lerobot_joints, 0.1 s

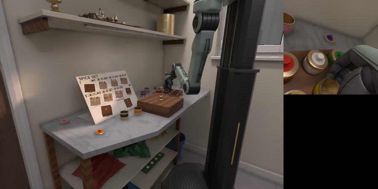R joints 80 10 106 4 -79 -7, 206 -536 49, 0 0 -100, 29 -96 0, 45, tips 20 22 148, 31 87 150, 8 86 150, -14 51 67. Torso joints 665. Base. Camera 383 941 402, 6 -96 -27, -100 -6 0
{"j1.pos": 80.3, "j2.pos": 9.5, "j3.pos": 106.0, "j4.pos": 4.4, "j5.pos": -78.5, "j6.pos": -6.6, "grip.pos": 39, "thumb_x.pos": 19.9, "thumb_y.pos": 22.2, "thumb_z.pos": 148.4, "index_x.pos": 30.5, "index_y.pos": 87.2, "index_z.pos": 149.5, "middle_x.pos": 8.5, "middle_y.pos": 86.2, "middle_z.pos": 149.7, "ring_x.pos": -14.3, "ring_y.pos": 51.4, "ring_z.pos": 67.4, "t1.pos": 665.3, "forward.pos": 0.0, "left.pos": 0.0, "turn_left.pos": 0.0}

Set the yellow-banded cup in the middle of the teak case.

{"j1.pos": 80.3, "j2.pos": 9.7, "j3.pos": 106.4, "j4.pos": 4.4, "j5.pos": -79.2, "j6.pos": -6.6, "grip.pos": 40, "thumb_x.pos": 19.9, "thumb_y.pos": 21.8, "thumb_z.pos": 148.4, "index_x.pos": 30.4, "index_y.pos": 87.9, "index_z.pos": 149.4, "middle_x.pos": 8.5, "middle_y.pos": 87.0, "middle_z.pos": 149.7, "ring_x.pos": -13.8, "ring_y.pos": 51.0, "ring_z.pos": 67.6, "t1.pos": 665.2, "forward.pos": 0.1, "left.pos": 0.0, "turn_left.pos": 0.0}
